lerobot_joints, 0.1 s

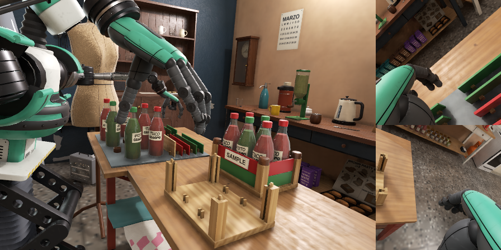R joints 117 109 -72 132 -95 92 -140, 355 -423 300, 0 1 -100, 94 -34 -1, 96, tips 15 -12 123, 21 106 124, 4 106 125, -13 107 122, -28 104 102. L joints 73 85 -62 95 75 -57 21, 548 480 145, 0 0 -100, -99 -13 0, 72, tips 15 -3 124, 24 -88 126, 6 -91 125, -10 -40 66, -21 -39 59. Torso joints 205. Base. Camera 305 -769 368, 25 95 -21, 97 -25 6
{"right_j1.pos": 117.5, "right_j2.pos": 109.4, "right_j3.pos": -72.1, "right_j4.pos": 131.9, "right_j5.pos": -95.2, "right_j6.pos": 91.9, "right_j7.pos": -139.8, "right_grip.pos": 100, "right_thumb_x.pos": 15.0, "right_thumb_y.pos": -12.0, "right_thumb_z.pos": 123.1, "right_index_x.pos": 21.1, "right_index_y.pos": 105.7, "right_index_z.pos": 124.2, "right_middle_x.pos": 4.0, "right_middle_y.pos": 106.2, "right_middle_z.pos": 125.3, "right_ring_x.pos": -12.5, "right_ring_y.pos": 106.7, "right_ring_z.pos": 121.6, "right_little_x.pos": -28.2, "right_little_y.pos": 104.4, "right_little_z.pos": 102.2, "left_j1.pos": 73.2, "left_j2.pos": 84.7, "left_j3.pos": -61.5, "left_j4.pos": 95.3, "left_j5.pos": 75.4, "left_j6.pos": -56.7, "left_j7.pos": 21.2, "left_grip.pos": 75, "left_thumb_x.pos": 15.3, "left_thumb_y.pos": -2.5, "left_thumb_z.pos": 124.4, "left_index_x.pos": 24.0, "left_index_y.pos": -88.0, "left_index_z.pos": 125.6, "left_middle_x.pos": 5.8, "left_middle_y.pos": -91.4, "left_middle_z.pos": 125.3, "left_ring_x.pos": -10.2, "left_ring_y.pos": -40.0, "left_ring_z.pos": 66.2, "left_little_x.pos": -21.5, "left_little_y.pos": -39.1, "left_little_z.pos": 59.4, "t1.pos": 205.1, "forward.pos": 0.0, "left.pos": 0.0, "turn_left.pos": 0.0}

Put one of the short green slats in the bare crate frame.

{"right_j1.pos": 117.5, "right_j2.pos": 109.4, "right_j3.pos": -72.0, "right_j4.pos": 131.9, "right_j5.pos": -95.1, "right_j6.pos": 91.9, "right_j7.pos": -139.9, "right_grip.pos": 100, "right_thumb_x.pos": 14.9, "right_thumb_y.pos": -11.9, "right_thumb_z.pos": 123.1, "right_index_x.pos": 21.1, "right_index_y.pos": 105.6, "right_index_z.pos": 124.3, "right_middle_x.pos": 3.9, "right_middle_y.pos": 106.2, "right_middle_z.pos": 125.3, "right_ring_x.pos": -12.6, "right_ring_y.pos": 106.7, "right_ring_z.pos": 121.6, "right_little_x.pos": -28.2, "right_little_y.pos": 104.3, "right_little_z.pos": 102.2, "left_j1.pos": 80.2, "left_j2.pos": 82.6, "left_j3.pos": -71.1, "left_j4.pos": 84.8, "left_j5.pos": 78.9, "left_j6.pos": -51.8, "left_j7.pos": 14.4, "left_grip.pos": 54, "left_thumb_x.pos": 15.3, "left_thumb_y.pos": -14.9, "left_thumb_z.pos": 124.3, "left_index_x.pos": 23.9, "left_index_y.pos": -76.8, "left_index_z.pos": 125.6, "left_middle_x.pos": 5.8, "left_middle_y.pos": -79.3, "left_middle_z.pos": 125.3, "left_ring_x.pos": -10.0, "left_ring_y.pos": -39.8, "left_ring_z.pos": 66.8, "left_little_x.pos": -21.4, "left_little_y.pos": -38.7, "left_little_z.pos": 60.1, "t1.pos": 204.9, "forward.pos": 0.0, "left.pos": 0.0, "turn_left.pos": 0.0}
